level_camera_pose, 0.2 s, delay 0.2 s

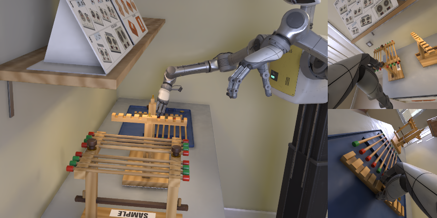R 19 730 2127, -32 95 1, -4 0 -100, 24, tips 15 32 137, 27 72 137, 8 72 140, -11 76 132. L 276 294 1112, 0 100 0, 96 0 28, 104, tips 9 10 133, 25 -112 135, 6 -113 135, -11 -113 131. Base. Camera 755, 2 31 95, 100 -6 0
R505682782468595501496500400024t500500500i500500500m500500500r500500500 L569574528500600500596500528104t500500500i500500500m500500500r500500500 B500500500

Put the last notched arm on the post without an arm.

R505676781469595502496500400010t505524494i499495498m499485495
